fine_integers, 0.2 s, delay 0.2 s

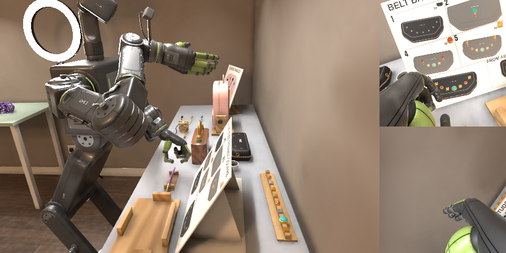R 411 -21 509, 45 89 -1, 82 -42 -38, 96, tips 15 -12 123, 21 106 124, 4 106 125, -13 107 122, -28 104 102. L 304 -24 98, 8 -37 -93, -99 -16 -2, 12, tips 17 -28 106, 17 -66 108, 6 -43 74, -10 -40 66, -21 -39 59. Base. Camera 557 -863 577, -21 91 -35, 98 21 -5
41101,-2103,50922,-16323,-6035,-12608,9600,1494,-1203,12306,2112,10563,12425,394,10632,12533,-1255,10667,12163,-2815,10435,10224,30436,-2362,9815,21820,-18714,4515,1205,1743,-2772,10640,1730,-6630,10784,615,-4323,7410,-1000,-4026,6587,-2092,-3910,5941,0,0,0

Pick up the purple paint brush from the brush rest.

41126,-2127,50867,-16329,-6036,-12610,9600,1492,-1200,12307,2112,10562,12425,393,10631,12533,-1256,10666,12164,-2816,10434,10224,26733,-2438,6660,21379,-19353,3731,1228,1713,-2764,10578,1720,-6637,10787,610,-4330,7372,-1006,-4016,6618,-2057,-3913,5946,5,2,0
